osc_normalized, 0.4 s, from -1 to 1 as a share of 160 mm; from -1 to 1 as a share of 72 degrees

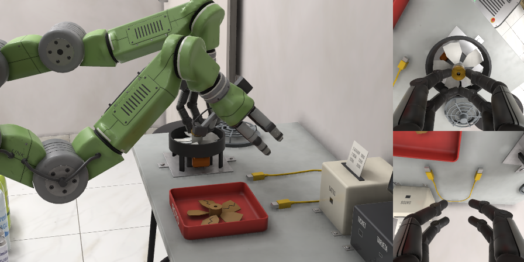R 686 -151 120, 68 6 -73, -8 100 0, 37, tips 18 -27 147, 18 27 147, -18 27 147, -18 -26 146. L 610 40 82, -1 0 -100, -60 80 0, 19, tips 19 17 146, 18 -18 146, -18 -5 142, -18 6 141. Base. Camera 211 -1291 609, 26 90 -36, 96 -28 0

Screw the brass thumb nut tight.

[0.000, 0.000, 0.000, 0.000, 0.000, 0.000, 0.41, 0.000, 0.000, 0.000, 0.000, 0.000, 0.000, 0.000, 0.000, 0.000, 0.000, 0.000, 0.000, 0.011, -0.093, -0.005, 0.004, -0.001, -0.705, 0.93, 0.000, 0.000, 0.000, 0.000, 0.000, 0.000, 0.000, 0.000, 0.000, 0.000, 0.000, 0.000, 0.000, 0.000, 0.000]
